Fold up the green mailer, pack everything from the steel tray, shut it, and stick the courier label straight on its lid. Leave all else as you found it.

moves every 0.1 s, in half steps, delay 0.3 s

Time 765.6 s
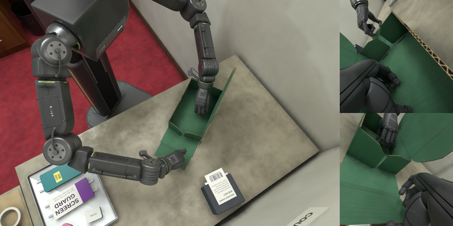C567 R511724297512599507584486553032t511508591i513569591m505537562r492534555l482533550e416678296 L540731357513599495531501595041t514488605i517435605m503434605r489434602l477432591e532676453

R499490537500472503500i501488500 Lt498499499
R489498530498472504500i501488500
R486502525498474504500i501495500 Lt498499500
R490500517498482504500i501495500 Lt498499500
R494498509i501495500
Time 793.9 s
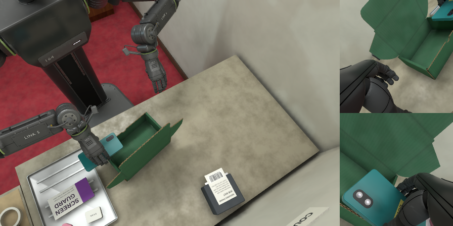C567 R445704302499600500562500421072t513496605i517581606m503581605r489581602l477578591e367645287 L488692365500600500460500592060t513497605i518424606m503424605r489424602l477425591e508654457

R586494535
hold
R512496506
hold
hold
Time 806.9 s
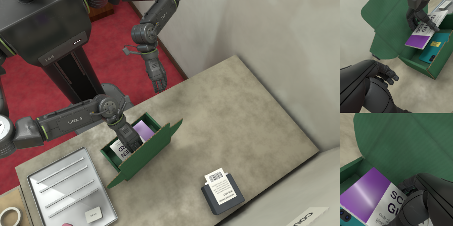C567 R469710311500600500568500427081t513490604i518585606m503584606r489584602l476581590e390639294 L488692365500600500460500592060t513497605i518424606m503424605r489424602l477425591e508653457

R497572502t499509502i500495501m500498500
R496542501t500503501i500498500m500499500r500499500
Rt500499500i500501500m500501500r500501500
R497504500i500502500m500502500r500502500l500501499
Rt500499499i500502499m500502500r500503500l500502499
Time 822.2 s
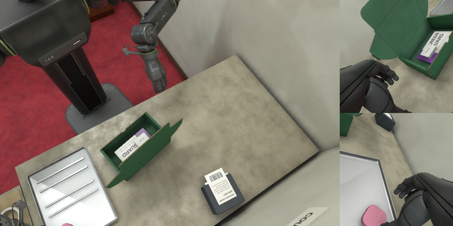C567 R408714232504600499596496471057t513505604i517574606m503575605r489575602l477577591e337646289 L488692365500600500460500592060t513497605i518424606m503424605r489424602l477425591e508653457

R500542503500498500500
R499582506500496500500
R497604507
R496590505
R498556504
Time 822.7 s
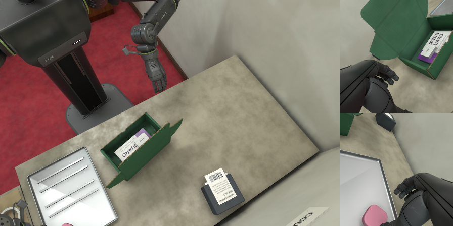C567 R408719232504600499596496472057t513505604i517574606m503575605r489575602l477577591e338649289 L488692365500600500460500592060t513497605i518424606m503424605r489424602l477425591e508653457

hold
hold
Rt500503500i500499500m500497500r500497500l500497501
Rt500505500i500497500m500495500r500495500l500495501
Rm500495500r500495500
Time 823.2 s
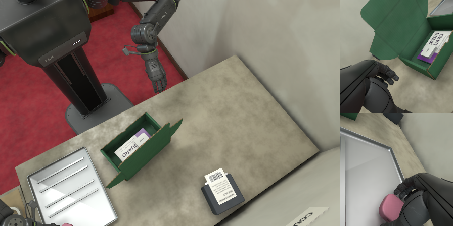C567 R407731232504600499596496472057t513505604i517574606m503575605r489575602l477577591e341656290 L488692365500600500460500592060t513497605i518424606m503424605r489424602l477425591e508653457

Rt500505500i500497500m500495500r500495500l500497500
Rt500505500i500496500m500495500r500495500l500497499
Rt500505500m500495500r500495500
Rt500505500i500496500m500495500r500495500l500497500
Rt500505500i500495500m500495500r500495500l499495500
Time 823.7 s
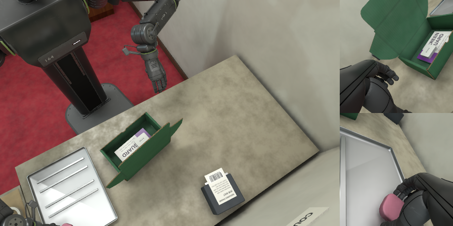C567 R407731233503600499596497472048t512508604i517570606m503568605r489568602l477570592e341656290 L488692365500600500460500592060t513497605i518424606m503424605r489424602l477425591e508653457

Rt501500500i500495500m500499500r500495500l499494500
Ri500494500r500495500
Ri500494500r500500499l500495500
Rt500507499i500497499m500498499r500499500
Rt500514499i500496499m500496499
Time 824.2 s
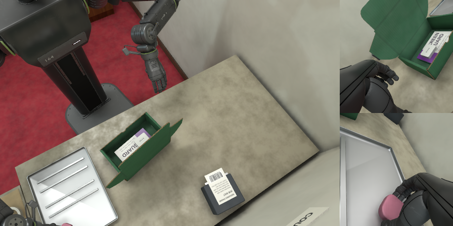C567 R408731232503600499596496472042t513509604i517564606m503564606r489561602l477563592e342656290 L488692365500600500460500592060t513497605i518424606m503424605r489424602l477425591e508654457

Rt500519498i500494499m500495499
Ri500493499r500498499
Ri500491498m500494499r500497499l500498500
hold
hold
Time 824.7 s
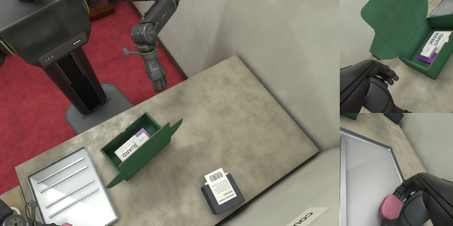C567 R407731233503600499596496472039t513511604i518563606m503563605r489561602l477560592e341656290 L488692365500600500460500592060t513497605i518424606m503424605r489424602l477425591e508653457

R501454504e489468495
R505412514500504500500e472440495
R518390539500516500500e457416499
R532402573500528500500e456410504
R544426599500538500500e469420508
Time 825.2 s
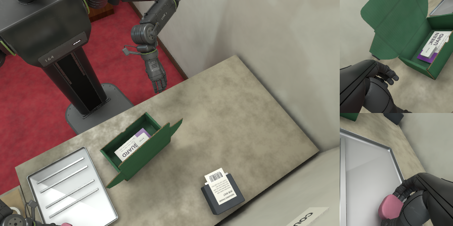C567 R408725233503600499596496472039t513511605i518563605m503563605r489561602l477558592e340652289 L488692365500600500460500592060t513497605i518424606m503424605r489424602l477425591e508654457

R552444615499542498500e476444507
R559458620500544497500
R561460621499544496500
R566462617499542496500
R571466617498538497500
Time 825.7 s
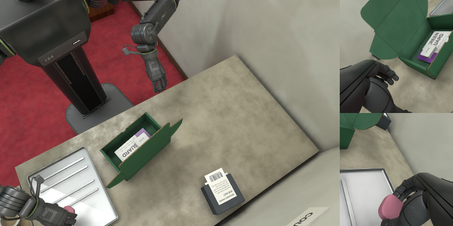C567 R416710252502600498586497449039t513511605i518563605m503563605r489561602l477558592e332637291 L488692365500600500460500592060t513497605i518424606m503424605r489424602l477425591e508654457

R580474612498530497500e577498480
R586482611500524497500e598496479
R593490606e616498484
R596494601502508499500e625500490
R600500599e634498498
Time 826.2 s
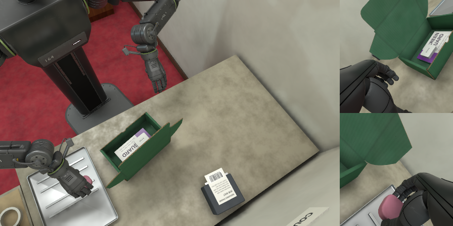C567 R432704276503600496570495429039t513511605i518563605m503563605r489561602l477558592e342637288 L488692365500600500460500592060t513497605i518424606m503424605r489424602l477425591e508654457

R603500596e638494507
R603504596e638500517
R599502591e632504527
R570500568
R537498538
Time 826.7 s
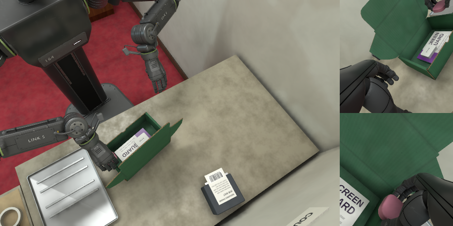C567 R454704296503600496568495426039t513511605i518563605m503563605r489561602l477558592e370636287 L488692365500600500460500592060t513497605i518424606m503424605r489424602l477425591e508654457

Rt499517498r501498500
hold
hold
hold
hold
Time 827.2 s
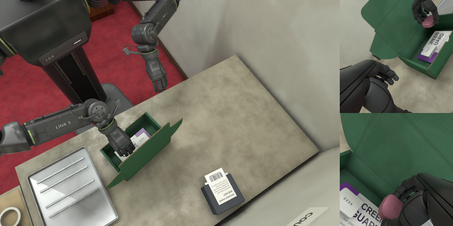C567 R463704305503600496568495427039t512511605i518563605m503563605r490561602l477558592e382637290 L488692365500600500460500592060t513497605i518424606m503424605r489424602l477425591e508653457

hold
R496498498
hold
hold
hold
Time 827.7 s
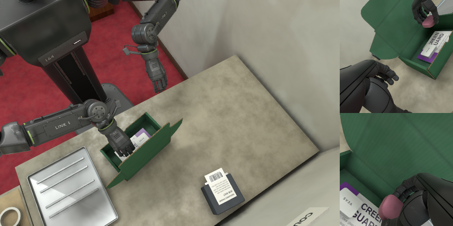C567 R463704305503600496568495427039t512511605i518562605m503563605r490561602l477558592e381637290 L488692365500600500460500592060t513497605i518424606m503424605r489424602l477425591e508653457

R497536500
R497572500
R497598502e517560507
R497598502e519556509
R497582502
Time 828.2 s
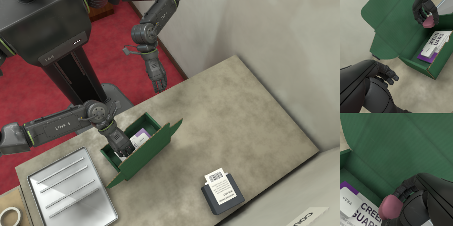C567 R463709304503600496568495427039t512511605i518562605m503563605r490561602l477558592e382640290 L488692365500600500460500592060t513497605i518424606m503424605r489424602l477425591e508653457

R496562501t500513498i500494499m500496499
R498534501t500504500i500498500m500499500r500499500
R498516501t500499500i500501500m500501500r500501500l500501500
Rt500499500i500501500r500502500l500502500
Rt500499500i500502500m500502500r500503500l500503500
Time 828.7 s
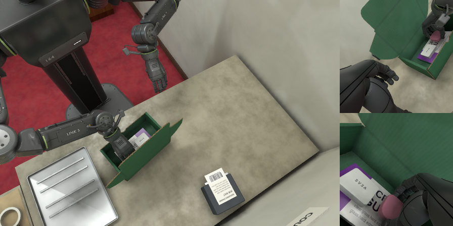C567 R463725305503600496568495427040t512510605i518563605m503563605r490561602l477558592e384649292 L488692365500600500460500592060t513497605i518424606m503424605r489424602l477425591e508654457

Rt500498500i500503500m500503500r500503500l500503500
Rt500495500i500506500m500507500r500507500l500507500
Rt500497500i500507500m500507500r500509500l500513500
Rt500499500r500507500l501509500
hold
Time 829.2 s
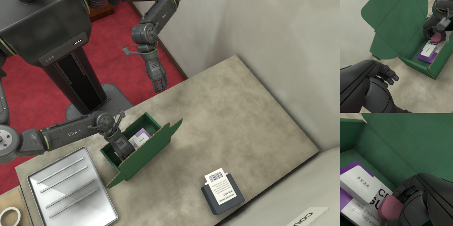C567 R463726305503600496568495427047t512507605i518567605m503567605r490566603l477562592e384650292 L488692365500600500460500592060t513497605i518424606m503424605r489424602l477425591e508654457

Rt500501500l500503500
Rl499502500
Rl499502500
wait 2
R496454501
R492408503e486444490
R489368508e478422486
R483362514499498498500e473412490
